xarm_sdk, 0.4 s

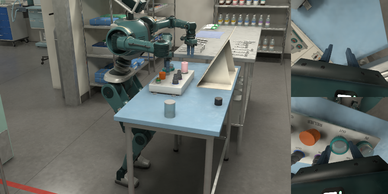R 284 -13 98, 0 0 -100, -50 87 0, 57. L 360 318 115, 0 -1 -100, -71 71 -1, 43. Base. Camera 918 -1915 728, -36 85 -38, 93 37 -3
right.set_servo_cartesian([284.2, -12.6, 98.2, -179.9, 0.1, -150.0])
right.set_gripper_position(438)
left.set_servo_cartesian([360.4, 317.7, 115.4, -179.6, -0.2, -135.2])
left.set_gripper_position(333)
base.move(0.0, 0.0, 0.0)

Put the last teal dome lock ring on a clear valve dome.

right.set_servo_cartesian([284.1, -12.5, 87.8, -179.9, 0.1, -150.0])
right.set_gripper_position(407)
base.move(-0.1, 0.0, 0.0)
